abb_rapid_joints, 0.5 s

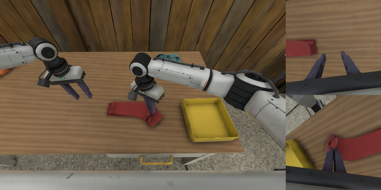R joints 66 9 -82 81 69 -102 108, 420 -43 834, -13 -19 -97, 59 77 -23, 4. L joints 85 54 -101 93 90 -72 41, 483 289 865, 1 -9 -100, -5 99 -9, 54. Torso joints 393. Base. Head 0 55. Camera 143 0 1352, 58 0 -81, 0 -100 0
T_ROB_R: MoveAbsJ [66.3,9.0,-82.5,80.8,69.5,-102.4,107.8], vmax, fine, tool0;
T_ROB_R: g_MoveTo 4.3;
T_ROB_L: MoveAbsJ [85.3,54.4,-100.7,93.3,90.3,-72.2,41.3], vmax, fine, tool0;
T_ROB_L: g_MoveTo 53.7;
Set_torso [393.4];
Set_base [0.0,0.0,0.0];
Set_head [0.0,54.5];

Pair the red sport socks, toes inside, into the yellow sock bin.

T_ROB_R: MoveAbsJ [66.5,-0.7,-85.2,64.5,69.2,-102.5,97.9], vmax, fine, tool0;
T_ROB_R: g_MoveTo 2.3;
T_ROB_L: MoveAbsJ [85.3,54.4,-100.7,93.3,90.3,-72.2,41.2], vmax, fine, tool0;
Set_base [-0.1,0.0,0.0];
